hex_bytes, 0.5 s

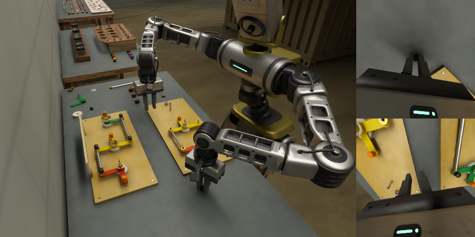R -124 550 870, 0 100 0, -92 0 -40, 22. L 72 622 503, -1 100 0, -80 -1 60, 14. Base. Camera 1496, -1 58 82, 100 1 0

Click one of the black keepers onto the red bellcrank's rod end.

800800800800800800CBD7F38196D2800800800F1A800800800
